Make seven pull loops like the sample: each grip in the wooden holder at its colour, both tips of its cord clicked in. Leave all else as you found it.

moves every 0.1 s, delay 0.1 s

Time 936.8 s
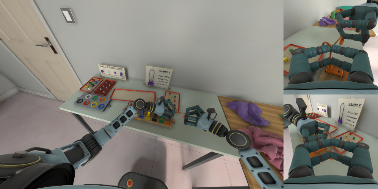C544 R559608327440524576579500562000t519497610i519506611m481505610r481495610e604602210 L549615333597524501501500400000t519505608i519494608m481494608r481506609e441613281

hold
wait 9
L498502501
L498503502
L498506502
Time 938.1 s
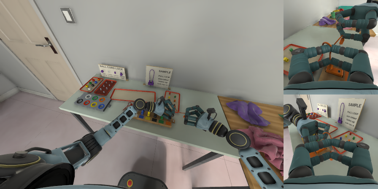C544 R559608327440524576579500562000t519497610i519506611m481505610r481495610e604602209 L549615333597524501501500400000t519504608i519494608m481494608r481506609e441613281

L498509502
L499511501
L499512500
L499512500
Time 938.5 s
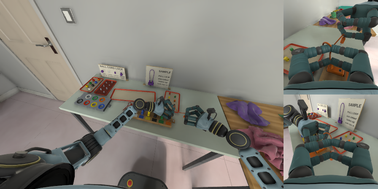C544 R559608327440524576579500562000t519497610i519506611m481505610r481495610e604602210 L549616334597524501501500400000t519504608i519494608m481494608r481506609e441613281

hold
hold
L500509500
hold
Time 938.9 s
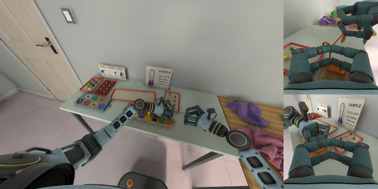C545 R561611324441524577579500561000t519497610i519506611m481505610r481495610e606605208 L551620332597524501500500400000t519504608i519494608m481494608r481506608e443616279

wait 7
L500505500
L500502500t500493493i500513488m500513488r500486487
L500500500t500503498i500501496m500501496r500499496
L500499500t500511501i500490500m500490500r500510500
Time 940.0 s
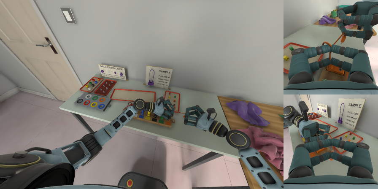C545 R561611324441524577579500561000t519497610i519506611m481505610r481495610e606605207 L551620332597525500500500400000t519505608i519494608m481494608r481506608e443616280

L500498499t500513501i500487501m500487501r500513501
Lt500512501i500486502m500487502r500513501
L498497494t500506501i500493502m500493502r500508501
L496495489t500501501i500498501m500498501r500502501
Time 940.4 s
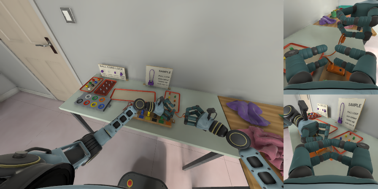C544 R559608327440524576579500562000t519497610i519506611m481505610r481495610e604602209 L549616334597525501501500400018t519518609i519484608m481483608r481517609e441613281

L494491481r500499500
R498500500 L491487477500499500500t500499500m500501500
R492495507500499500500 L485482479499498502500
R484488516500498500500 L476477487499496503500
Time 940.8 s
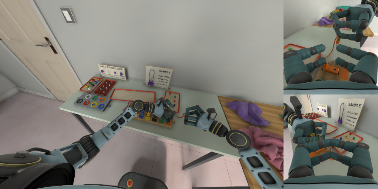C544 R559608327440524576579500562000t519497610i519506611m481505610r481495610e604602209 L547614329597524501501500400021t519519609i519481609m481481609r481519609e437614279

R474480527500497500500 L465478502498493506500
R465475533500496500500 L456482516498490507500
R456477533500495500500 L450488526497488508500
R449482529500494500500 L447491530498487508500
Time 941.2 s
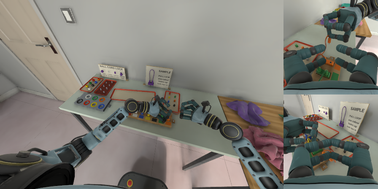C544 R552602334438524575577500564000t519497610i519506611m481505610r481495610e603604220 L537607328595530507508499400021t519519609i519481609m481481609r481519609e429613278

R443493518500494500500 L446493531498487507500
R442503507500494499500 L446494531498487507500
R451513494500494500500 L445494531498487506500
R466519485500493500500 L445494531499486506500
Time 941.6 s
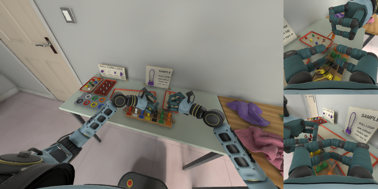C544 R535599341433525570573500569000t519497610i519506611m481505610r481495610e597607234 L520604339590538520523497403021t519519609i519481609m481481609r481519609e419610278

R491521478500494500500 L445494532500486505500
R513520475500495500500 L446494531500485505500
R527518475501496500500 L446494531500485504500
R531517478501496500500 L447494530500485504500
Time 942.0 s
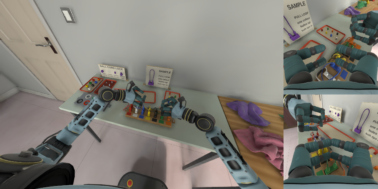C544 R528605336429525566568500573000t519497610i519506611m481505610r481495610e597609231 L502602350584544533538498408021t519519609i519481609m481481609r481519609e410606277

R524517484 L454495526500487503500
R515515491 L463496520501490502500
R507510496 L477498512501494501500
R503506498
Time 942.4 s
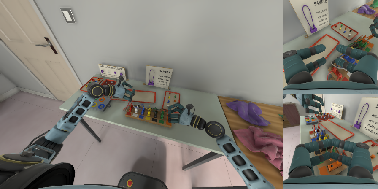C544 R536610330427524563565500576000t519497610i519506611m481505610r481495610e601606223 L486600359576547545551499414021t519519609i519481609m481481609r481519609e404603276

hold
L500501500500499500500
hold
hold
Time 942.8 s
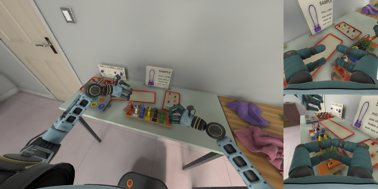C544 R537611330426524563565500576000t519497610i519506611m481505610r481495610e601606222 L483600361575547547554500416021t519519609i519481609m481481609r481519609e403602275

L500500499
hold
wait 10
R502502497
R504504494
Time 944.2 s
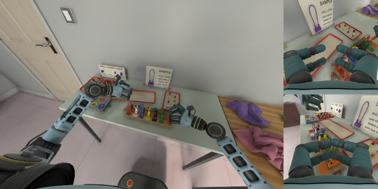C544 R537611330427524563565500576000t519497610i519506611m481505610r481495610e601606222 L483600361574547548554500416021t519519609i519481609m481481609r481519609e403602275

R504506494
R502506496
R499506499
R498506500
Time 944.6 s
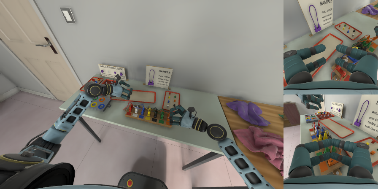C544 R538613328427524563565499576000t519497610i519506611m481505610r481495610e601606221 L483600361574547548554500416021t519519609i519481609m481481609r481519609e403602275

R498506501
R499506501
R500506500
hold
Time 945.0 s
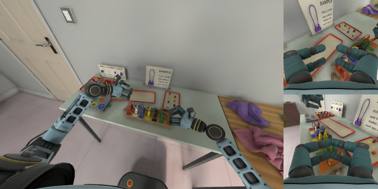C544 R538614329427524563565500576000t519497610i519506611m481505610r481495610e601606221 L483600361574547548554500416021t519519609i519481609m481481609r481519609e403602275

R501505501
R501504504
L500501500
hold
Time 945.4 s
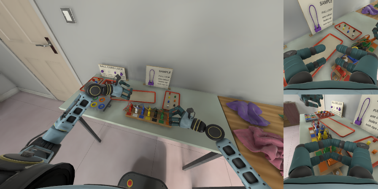C544 R538615329427524563565500576000t519497610i519506611m481505610r481495610e600607221 L483600361574547548554500416021t519519609i519481609m481481609r481519609e403602275

R500502501
hold
hold
hold
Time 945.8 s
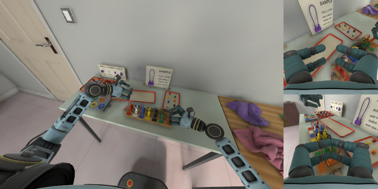C544 R538615330427524563565500576000t519497610i519506611m481505610r481495610e600607222 L483600361574547548554500416021t519519609i519481609m481481609r481519609e403602275

hold
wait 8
R500505499
R500509499
R500511500
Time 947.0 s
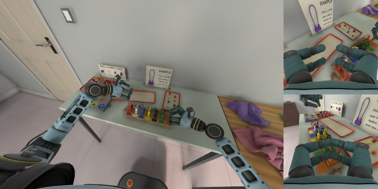C544 R538615330427524563565500576000t519497610i519506611m481505609r481495610e600607222 L483600361574547548554500416021t519519609i519481609m481481609r481519609e403602275

R500512500
R500510500m500481481r500519481
R500510499
hold
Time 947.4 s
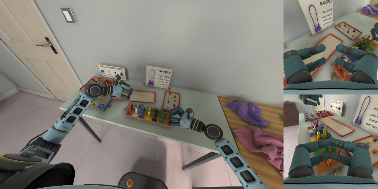C544 R538617330427524563565499576000t519497610i519506611m481505609r481495609e599607222 L483600361575547548554500416021t519519609i519481609m481481609r481519609e404602275

hold
hold
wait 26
R501505500i500479478
R501501500t500510490i500483483m500486486r500514486
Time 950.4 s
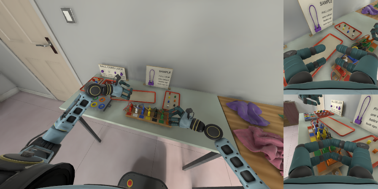C545 R540620328427525564565499576000t519497610i519506611m481505609r481495609e601610220 L485602359575547548554500416021t519519609i519481609m481481609r481519609e406605274

R500500500t500497496i500497492m500499494r500501494
R500499500t500490499i500510498m500511499r500489499
R500498499t500486500i500513499m500514500r500487500
Rm500513502r500486502
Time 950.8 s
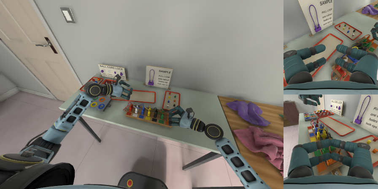C544 R538617330427525563565500576000t519493607i519507608m481507607r481493607e600607222 L483600361574547548554500416021t519519609i519481609m481481609r481519609e403602275

R498496495t500493501m500507501r500492501
R496495489r500497501
R494491481r500501500
R495488476m500499500r500501500
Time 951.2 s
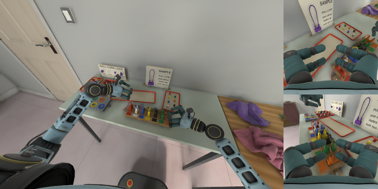C544 R538615329427524563565500576021t519482609i519519609m481519609r481480609e600607221 L483600361574547548554500416021t519519609i519481609m481481609r481519609e403602275

R503481480498502499500
R513476489496505497500
R529476504494508495500
R541480517492510494500
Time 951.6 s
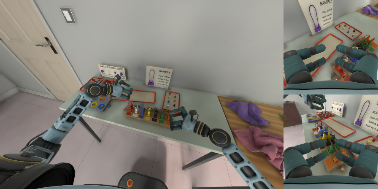C544 R538610323428527565567500574021t519481609i519519609m481518609r481481609e605603216 L483600361575547548554500416021t519519609i519481609m481481609r481519609e403602275

R550484526492512494500
R554486530492513494500
R555488531493513493500
R554488530493513493500
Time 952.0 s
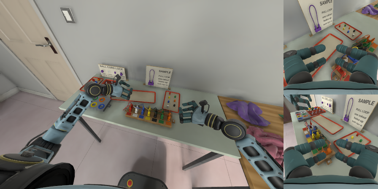C544 R553604330439537570576502565021t519481609i519519609m481518609r481481609e610597220 L483600361574547548554500416021t519519609i519481609m481481609r481519609e403602275

R546490526495512494500
R536492520496510496500
R522496512498507498500
hold
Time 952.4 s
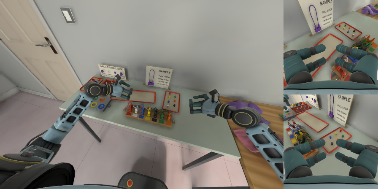C544 R569600339451546574584501555021t519481609i519519609m481518609r481481609e613593225 L483600361574547548554500416021t519519609i519481609m481481609r481519609e403602275

R504500501
hold
hold
hold
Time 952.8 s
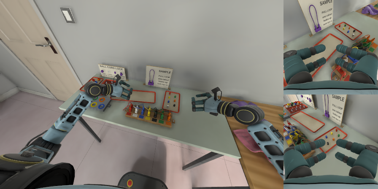C544 R572600340454547575585501552021t519481609i519519609m481518609r481481609e613593226 L483600361574547548554500416021t519519609i519481609m481481609r481519609e403602275

hold
hold
hold
hold
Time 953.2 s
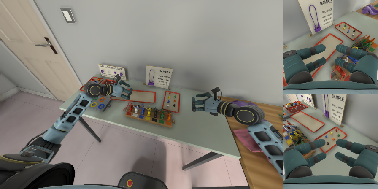C544 R572600340454547575585500552021t519481609i519519609m481518609r481481609e613593226 L483600361574547548554500416021t519519609i519481609m481481609r481519609e403602275

hold
hold
hold
hold
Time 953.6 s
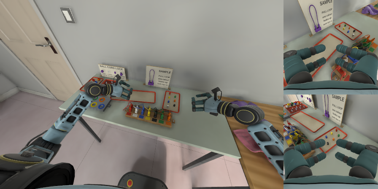C544 R572600340454547575585500552021t519481609i519519609m481518609r481481609e613593226 L483600361574547548554500416021t519519609i519481609m481481609r481519609e403602275

done
